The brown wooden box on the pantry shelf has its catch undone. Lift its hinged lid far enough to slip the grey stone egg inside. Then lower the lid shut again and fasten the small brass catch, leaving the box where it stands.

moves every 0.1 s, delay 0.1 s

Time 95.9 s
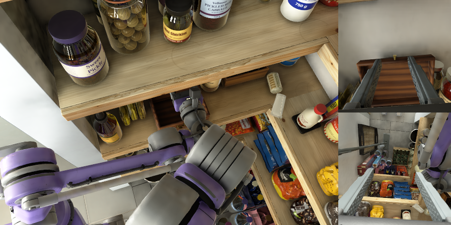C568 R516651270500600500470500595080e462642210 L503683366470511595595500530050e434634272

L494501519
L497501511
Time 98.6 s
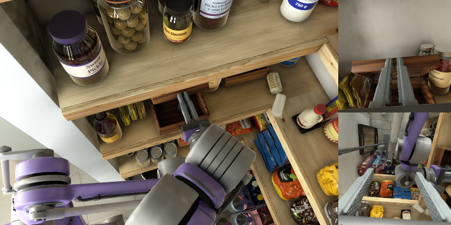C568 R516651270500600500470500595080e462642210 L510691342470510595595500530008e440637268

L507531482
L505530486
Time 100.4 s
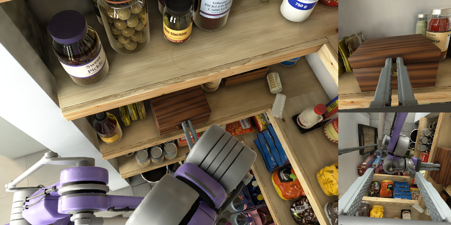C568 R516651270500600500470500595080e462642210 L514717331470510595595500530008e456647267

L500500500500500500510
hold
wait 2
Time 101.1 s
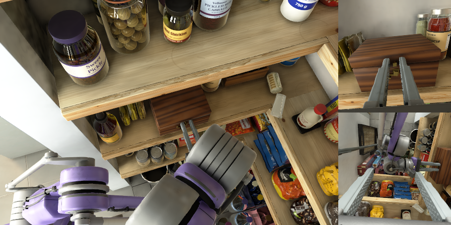C568 R516651270500600500470500595080e462642210 L514717331470510595595500530018e456647267

L503499491
L504499489501500497500
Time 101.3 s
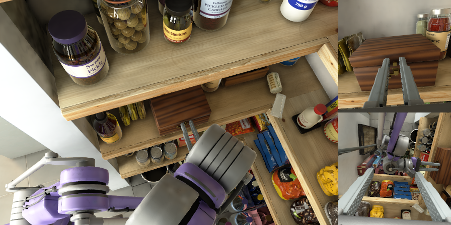C568 R516651270500600500470500595080e462642210 L514717330470510595595500530018e456647266

L502501492503499493500
L500503496505499488500
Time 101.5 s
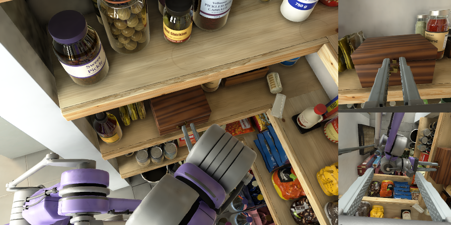C568 R516651270500600500470500595080e462642210 L515717327471510595595496530018e456647266

L499505499506499483500
L499505500508499479500
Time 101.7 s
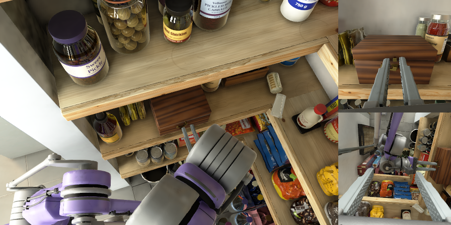C568 R516651270500600500470500595080e462642210 L515717327471509595594485530018e457648265

L499506500510499476500
L498507500511498472500
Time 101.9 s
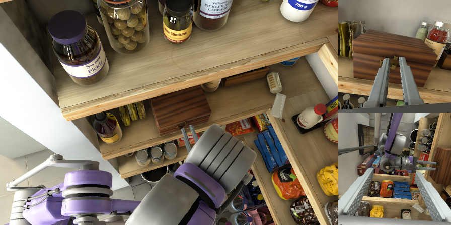C568 R516651270500600500470500595080e462642210 L515719327472508596590467529018e458648265

L498508500512498469500
L498508499512498468500
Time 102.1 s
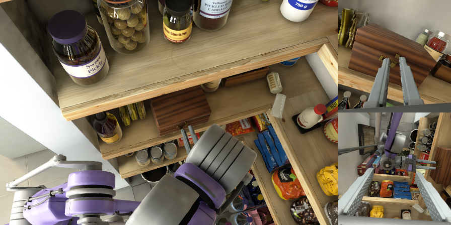C568 R516651270500600500470500595080e462642210 L514720327472506596579446527018e459650265

L498507499512498468500
L498507500511498470500
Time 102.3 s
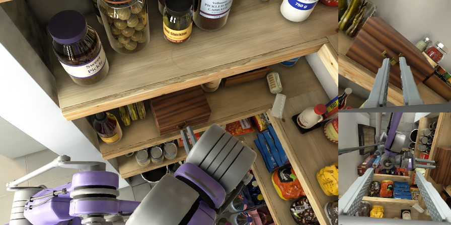C568 R516651270500600500470500595080e462642210 L514722327472504596563426522018e461651265

L498507500510499474500
L498506500509499478500
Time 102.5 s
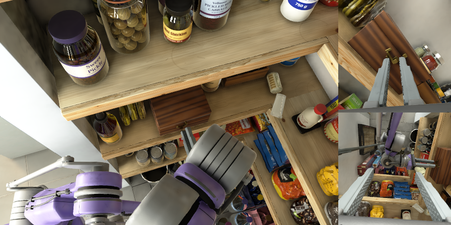C568 R516651270500600500470500595080e462642210 L513724327471502596545412516018e462653265

L498505499507499481500
L498503501505499485500
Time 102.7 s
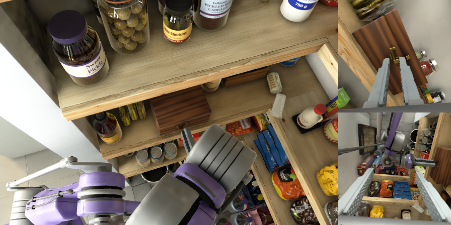C568 R516651270500600500470500595080e462642210 L513725327471501596530405510018e464654265

L498502503504499490500
L498502505502499494500
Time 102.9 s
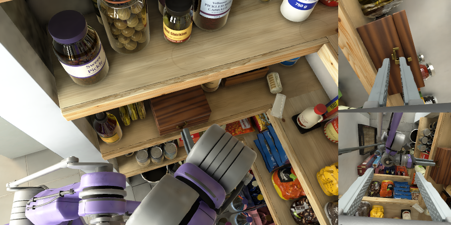C568 R516651270500600500470500595080e462642210 L512725327470500595520402507018e464655265

L498501507501500497500
L498500506
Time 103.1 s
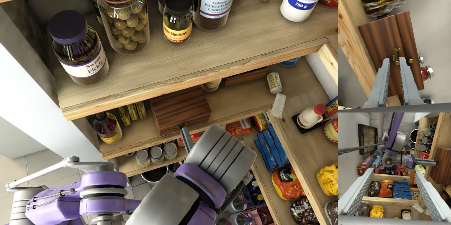C568 R516651270500600500470500595080e462642210 L512726328470500595517402505018e465655266

hold
hold
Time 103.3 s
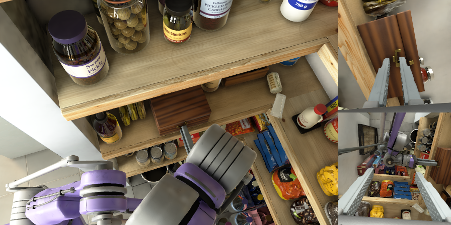C568 R516651270500600500470500595080e462642210 L512726329470500595516401505018e464655267

hold
L500500500500500500482
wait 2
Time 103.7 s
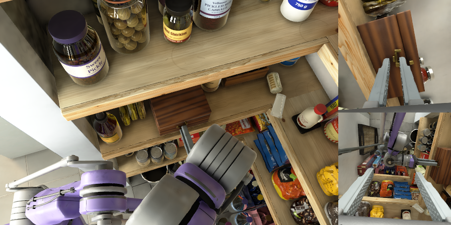C568 R516651270500600500470500595080e462642210 L512726329470500595516401505018e464655267

hold
L500499500499500504500
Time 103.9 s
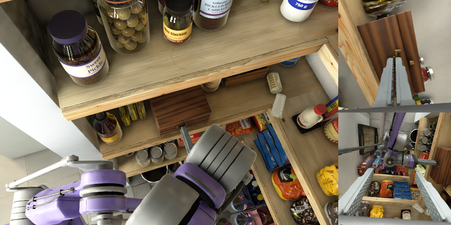C568 R516651270500600500470500595080e462642210 L512726329470500595516401505004e464655267

L500498500497500510500
L499497500494500518500
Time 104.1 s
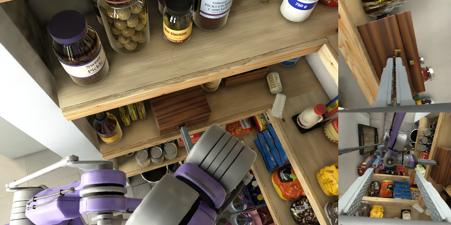C568 R516651270500600500470500595080e462642210 L512726329470500595518402506004e464655267

L499497500491500528500
L499496500489500535500
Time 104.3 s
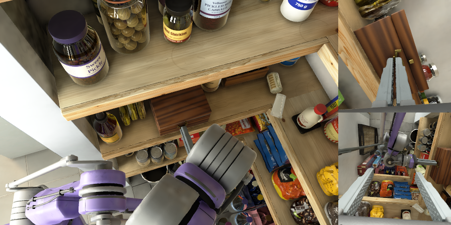C568 R516651270500600500470500595080e462642210 L511725329470500595531405510004e464654267

L499495500488500540500
L499494500487501542500
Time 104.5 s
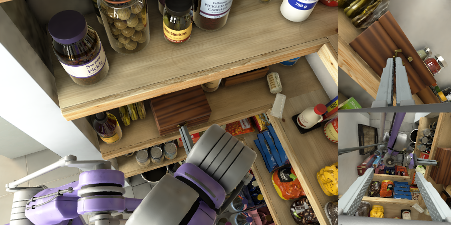C568 R516651270500600500470500595080e462642210 L511725329470501595554418518004e463654267

L500494500487501542500
L501495500488500539500
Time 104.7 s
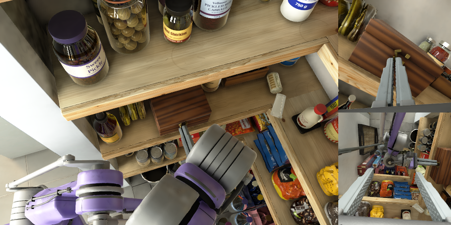C568 R516651270500600500470500595080e462642210 L511723329470501595577441525004e462653266

L502496500490500534500
L502497500492500527500
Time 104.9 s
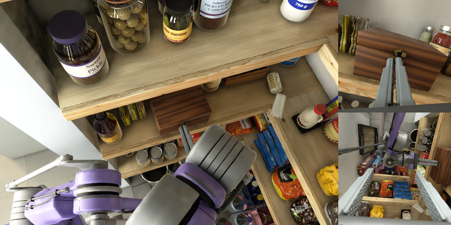C568 R516651270500600500470500595080e462642210 L511722329470501595591469529004e462652266

L501498500494500520500
L501498500497500513500
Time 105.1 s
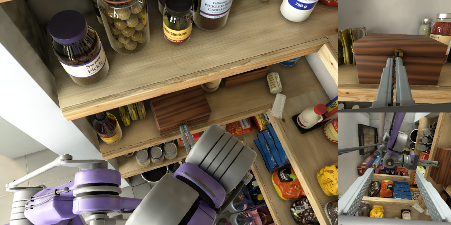C568 R516651270500600500470500595080e462642210 L512722329470501595595491530004e462652266

L500499500
hold
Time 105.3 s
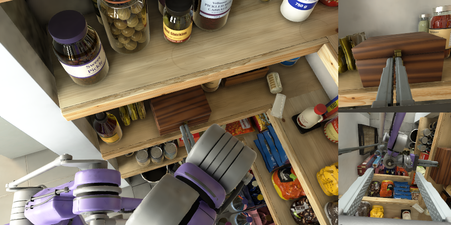C568 R516651270500600500470500595080e462642210 L512721329470500595595502530004e462652266

L500499500500500501500
hold
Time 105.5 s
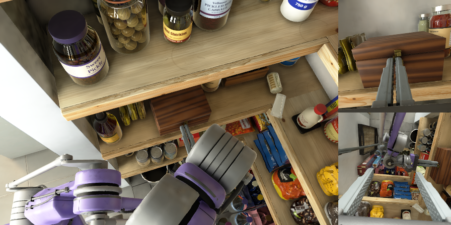C568 R516651270500600500470500595080e462642210 L512721329470500595595503530004e462652266

hold
L500500500500500501526
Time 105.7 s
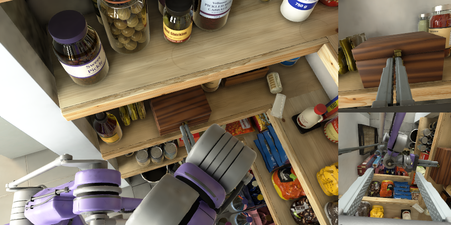C568 R516651270500600500470500595080e462642210 L512721329470500595595503530004e462652266

hold
hold
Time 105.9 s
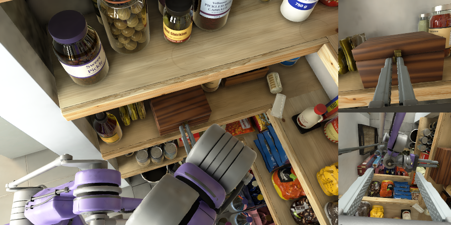C568 R516651270500600500470500595080e462642210 L512721329470500595595503530016e462652266

L500500500
hold
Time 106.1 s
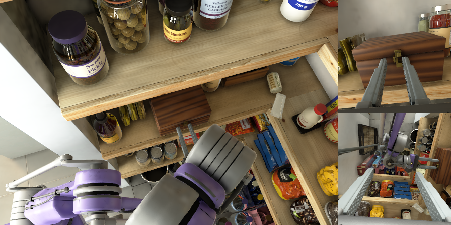C568 R516651270500600500470500595080e462642210 L512721329470500595595504530030e462652267

hold
L501500495
L504500486
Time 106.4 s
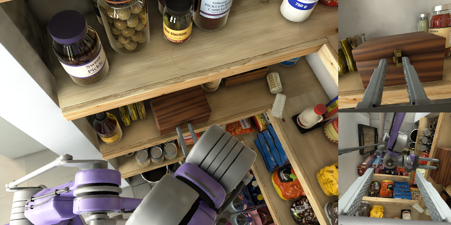C568 R516651270500600500470500595080e462642210 L512721329470500595595504530030e462652267

L505500476500504500500
L504500467500509500500
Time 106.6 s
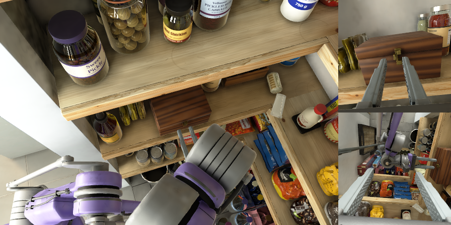C568 R516651270500600500470500595080e462642210 L513721327470500595595504530030e462653265

L501500463500512500500
L499499464500513500500
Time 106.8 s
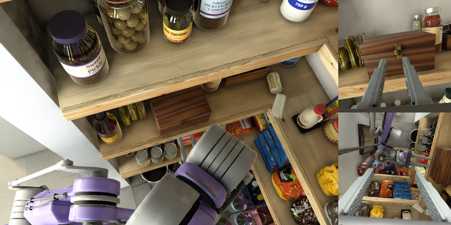C568 R516651270500600500470500595080e462642210 L514721317479500598598504521030e461651262

L499499471500511500500
L500500480500508500500
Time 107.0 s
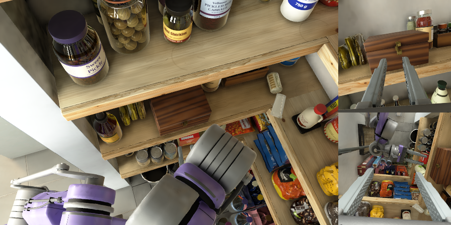C568 R516651270500600500470500595080e462642210 L513721311486500599599504514030e459649258

L500501489500504500500
hold
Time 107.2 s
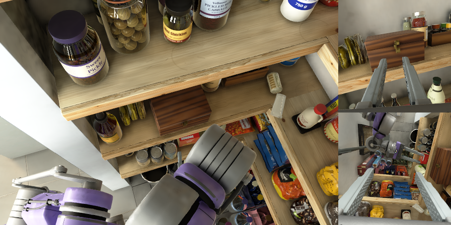C568 R516651270500600500470500595080e462642210 L513721306493500600600504507030e457648256

L500500500
hold
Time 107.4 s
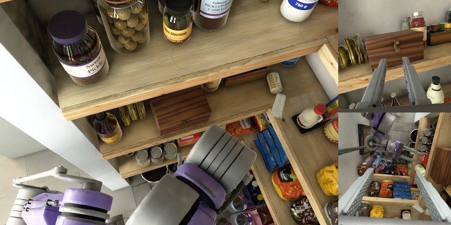C568 R516651270500600500470500595080e462642210 L513721306494500600600504506030e457648256

hold
hold
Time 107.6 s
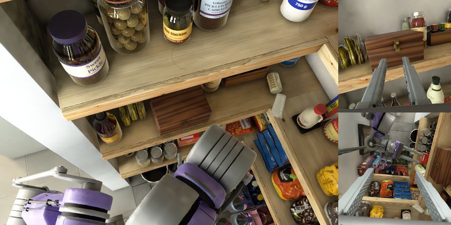C568 R516651270500600500470500595080e462642210 L513721306494500600600504506030e457648256

hold
hold
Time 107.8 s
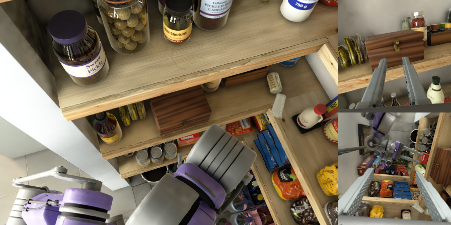C568 R516651270500600500470500595080e462642210 L513721306493500600600504507030e457648256

hold
hold
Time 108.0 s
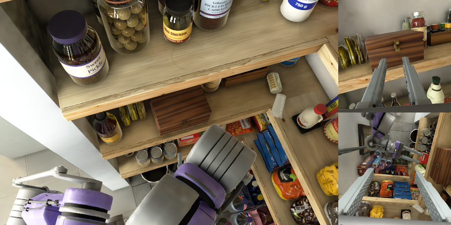C568 R516651270500600500470500595080e462642210 L513721306493500600600504507030e457648256

done
